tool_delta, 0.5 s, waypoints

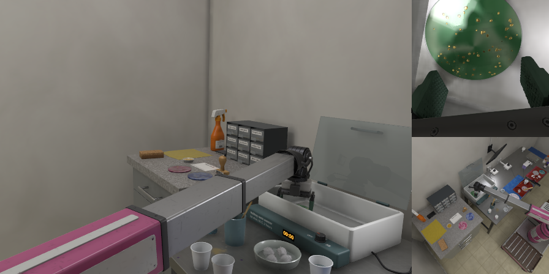R 320 436 1130, 0 100 0, 92 0 -39, 94. Camera 1247, 0 17 99, 100 -1 0

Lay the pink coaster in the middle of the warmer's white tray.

R492464397500506494500
